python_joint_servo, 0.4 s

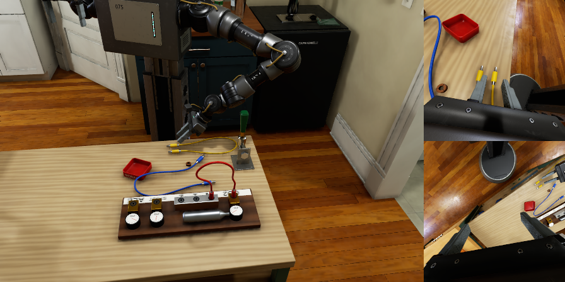R joints 161 19 -121 120 -50 55 -166, 362 -137 494, 0 0 -100, 0 100 0, 110. L joints 62 73 -115 129 -8 -13 -131, 339 248 53, 28 -64 -71, -92 -40 0, 32. Torso joints 780. Camera 1327 648 879, -75 -20 -62, -27 96 1
right.servo_j([2.809, 0.331, -2.103, 2.102, -0.868, 0.963, -2.905])
right.gripper.move(0.110)
left.servo_j([1.080, 1.266, -2.009, 2.252, -0.136, -0.225, -2.280])
left.gripper.move(0.032)
torso.move(0.780)

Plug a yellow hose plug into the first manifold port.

right.servo_j([2.809, 0.330, -2.104, 2.102, -0.869, 0.963, -2.906])
left.servo_j([1.055, 1.260, -2.012, 2.242, -0.100, -0.226, -2.294])
